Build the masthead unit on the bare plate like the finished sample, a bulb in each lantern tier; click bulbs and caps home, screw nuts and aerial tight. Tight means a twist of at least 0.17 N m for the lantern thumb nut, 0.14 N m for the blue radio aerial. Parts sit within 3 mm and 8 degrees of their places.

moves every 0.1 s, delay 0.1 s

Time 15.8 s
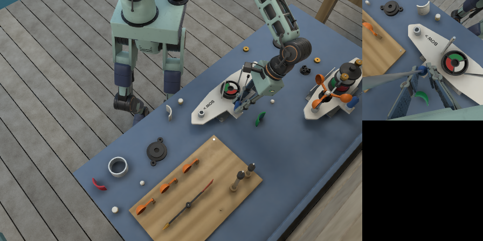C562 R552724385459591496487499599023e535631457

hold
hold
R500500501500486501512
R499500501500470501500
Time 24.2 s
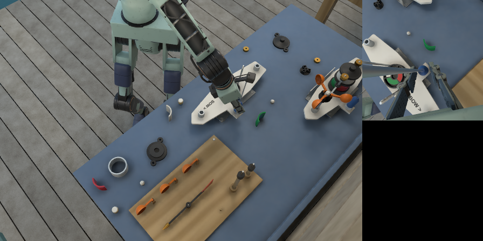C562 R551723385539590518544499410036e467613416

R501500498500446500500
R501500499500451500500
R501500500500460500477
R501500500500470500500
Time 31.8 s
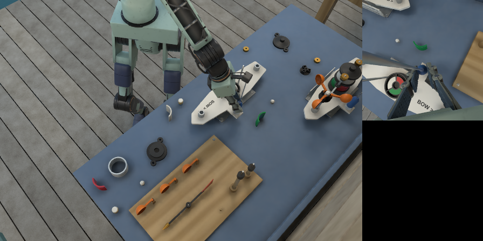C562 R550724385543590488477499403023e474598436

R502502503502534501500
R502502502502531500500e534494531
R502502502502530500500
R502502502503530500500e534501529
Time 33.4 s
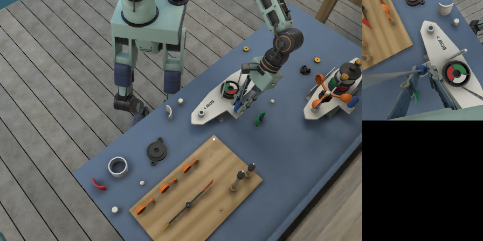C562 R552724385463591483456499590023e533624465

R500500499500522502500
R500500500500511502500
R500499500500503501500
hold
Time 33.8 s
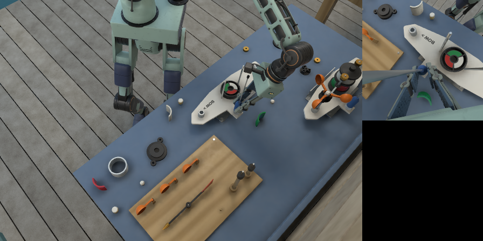C562 R552724385459591497491499600023e535632457

hold
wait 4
R500499501500486501512
R499499501500470501500
R499499501500457500500
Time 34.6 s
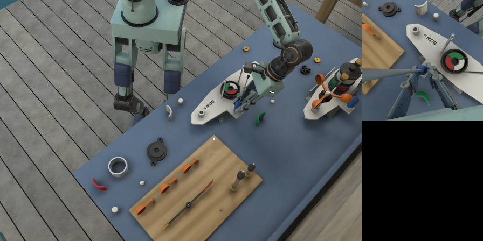C562 R552724385460591488470499595030e534628462

R499500502500448500500
R499500503500443500500
R499501503500443500500
R499501501500444499500
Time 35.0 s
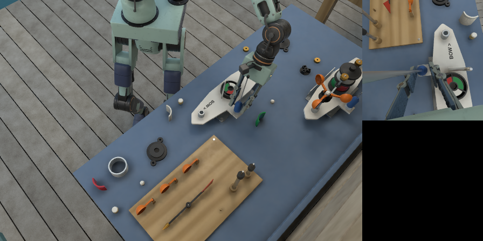C562 R552724386481591463410499543036e523610472

R499500501500445499500
R499499500499451499500
R500500500500458499500
R500500500500462500500
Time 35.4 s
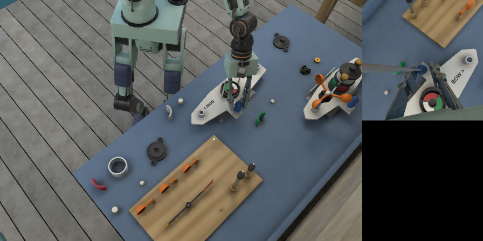C562 R551724386509590458402500478036e509599467

R499499499500465500500e462490467
R500499499500468500500e465495468
R500500499500469500500e465498466
R499500499500469500500e464501464
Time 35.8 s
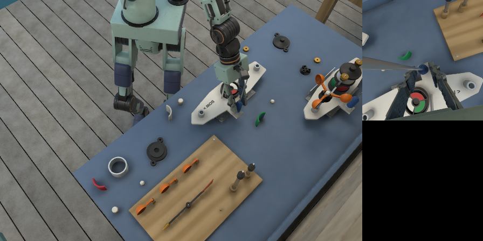C562 R551724386530590470430499429036e489595450

R499500499500467500500e465505464
R500501499501466499500e467510464
R500501499501463499500
R500500499500455500500
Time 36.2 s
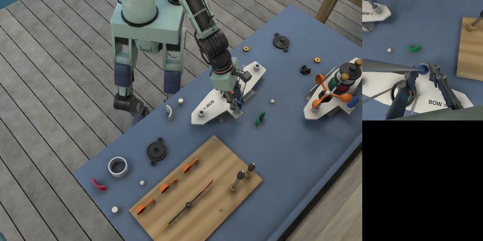C562 R551724385542590489474500403036e475598435

R500500498500448500500
R500500497500445499500
R500501497500443499500
R500501498500444500500
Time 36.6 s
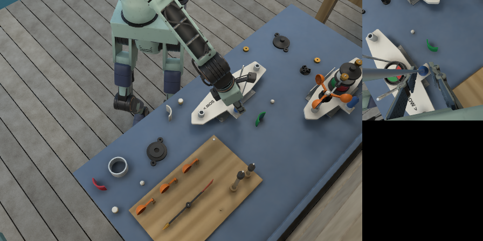C562 R551724384540590518544499410036e467609421

R501500499500445500500
R501500499500451500500
R501500499500459500477
R501500500500470500500
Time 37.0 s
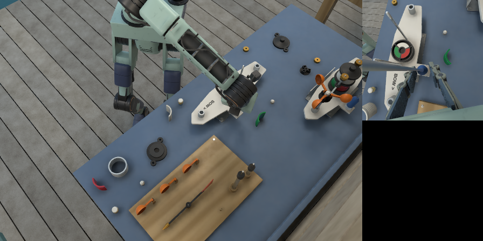C562 R551724384513590542596498473036e477630406

R500500501499483500500
R500500501499506500500
R499500501500527500500
R499501502500543500500
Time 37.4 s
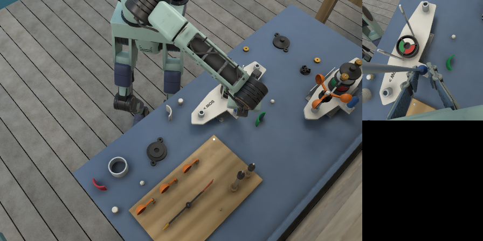C562 R551724384515590541595498469024e476629407

R499501503501552500500
R500501503501556500500e478457529
R500502503501555500500
R501502504501555501500
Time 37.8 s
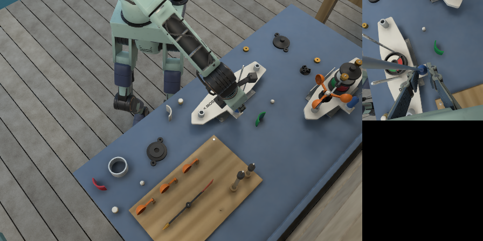C562 R550724384541590517542498409023e466611418

R501502504501554501500
R501502503501547501500
R502502503502541501500
R502502503502537501500
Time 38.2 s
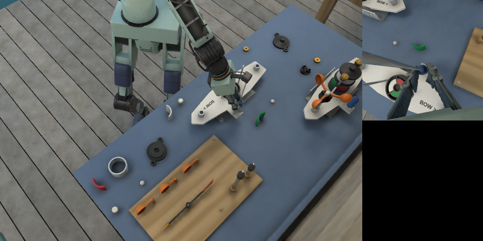C562 R550724385542590486470499405023e474598436

R502502503502534501500
R502502502502530500500e533495531
R502502502502530500500e532498529
R502502502503530500500
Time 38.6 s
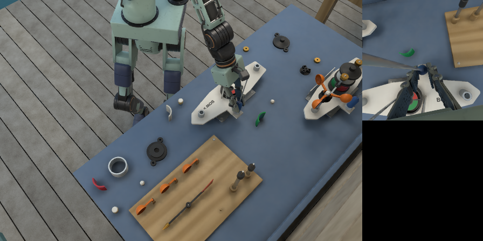C562 R550724385529590468428499431023e490595452

R502502502503531500500e533505528
R501502502502532499500e530508525
R501502501502533499500
R501502501502541500500
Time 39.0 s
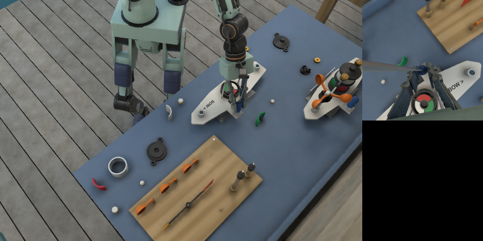C562 R551724385511590459404499473023e506598465

R501502500501549500500
R501502500501553500500
R501501499500556500500
R501501499500556501500
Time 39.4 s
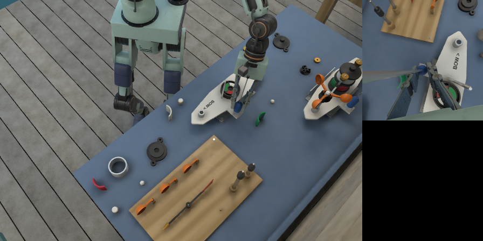C562 R552724385479591465413499550023e525612472

R501501499500554501500
R500500499499549501500
R500500499500542502500
R500500499500533502500
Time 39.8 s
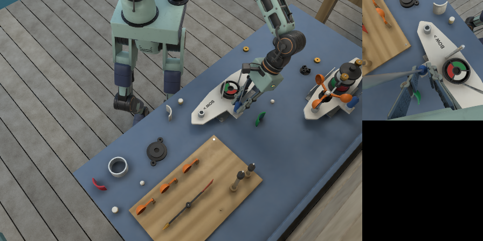C562 R552724385461591489470499595023e534628462

R500500499500523502500
R500499500500511501500
R500499500500503501500
hold
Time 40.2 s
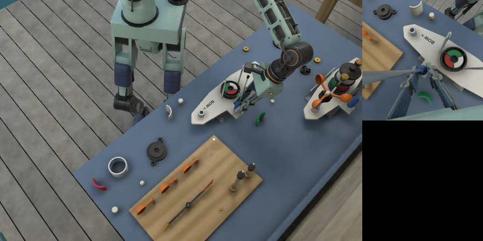C562 R552724385459591498492499600023e535632457

hold
R500499501500485501512
R499499501500470501500
R499499502500457500500
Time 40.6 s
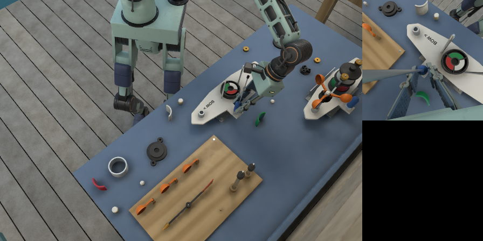C562 R552724385460591491477499597030e535631459

R499500502500448500500
R499500503499445500500
R499501502499445500500
R499501501500443499500
